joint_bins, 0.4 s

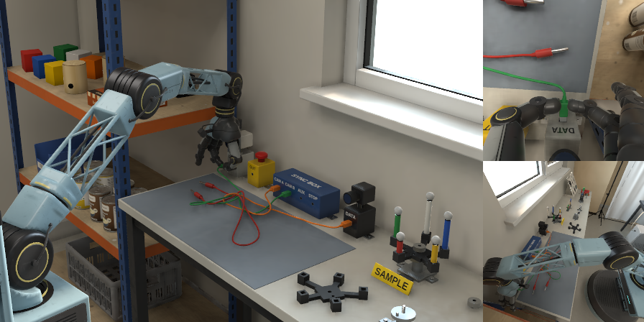R joints -10 52 8 54 -4 74 -68, 907 205 777, -2 3 -100, 11 99 3, 9, tips 0 -16 157, 30 95 176, 0 16 160, -30 94 176. Torso joints 228. Camera -642 -1431 1688, 66 66 -37, 71 -71 0

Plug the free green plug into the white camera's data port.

128 132 128 120 128 132 127 0 128 128 128 128 128 128 128 128 128 128 128 128 128
